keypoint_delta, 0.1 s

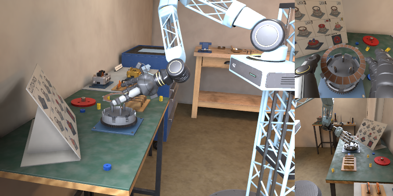R -103 366 1176, -86 47 18, 20 -1 98, 143, tips 0 -86 176, 30 100 175, 0 80 179, -30 95 176. Base. Camera 1353, 1 30 95, 100 -3 0

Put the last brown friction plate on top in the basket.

R500510501502497512498504483t500517504i500500500m500475504r500501500 B500500500
